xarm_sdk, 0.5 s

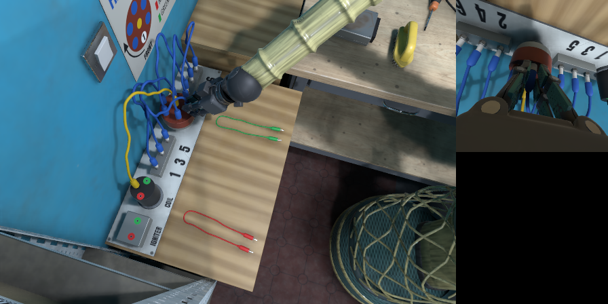R 982 -221 133, 63 -8 -78, 14 99 1, 17. Camera 827 220 953, 4 -36 -93, -99 -15 2
arm.set_servo_cartesian([982.0, -221.4, 133.3, 179.1, 39.1, 171.4])
arm.set_gripper_position(126)

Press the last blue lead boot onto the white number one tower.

arm.set_servo_cartesian([983.0, -221.1, 133.9, 179.0, 39.1, 171.4])
arm.set_gripper_position(240)
